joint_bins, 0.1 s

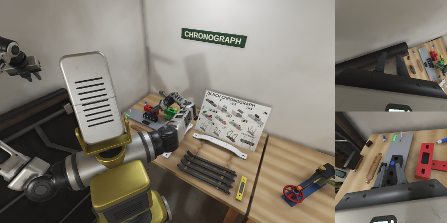R joints 74 52 -93 43 -27 65 -86, 588 -354 104, 37 73 -57, 84 -53 -13, 26. L joints -29 145 62 74 114 -84 33, 518 236 539, 57 0 -82, 0 -100 0, 26. Torso joints 431. Base. Camera -395 -17 886, 72 -34 -61, -43 -90 -1

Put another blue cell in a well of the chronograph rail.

135 128 119 123 119 137 154 60 128 128 128 128 128 128 128 61 128 128 128 128
